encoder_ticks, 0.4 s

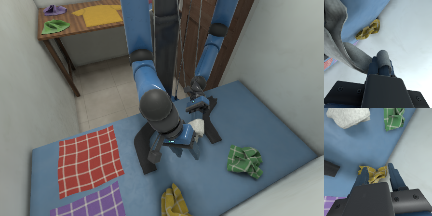R joints 11 14 100 24 -96 -141, 577 -219 959, 33 35 -87, 60 64 49, 50. L joints -46 -7 81 61 17 71, 470 -107 886, 85 -51 -13, 41 48 78, 6. Torso joints 739. Base. Camera 718 -379 1444, -55 25 -79, 39 92 2
2172,2209,3180,2324,952,443,50,1523,1972,2964,2738,2243,2853,6,739,0,0,2048

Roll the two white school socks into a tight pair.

2164,2206,3182,2316,951,449,42,1520,1975,2953,2709,2247,2875,0,739,0,0,2048
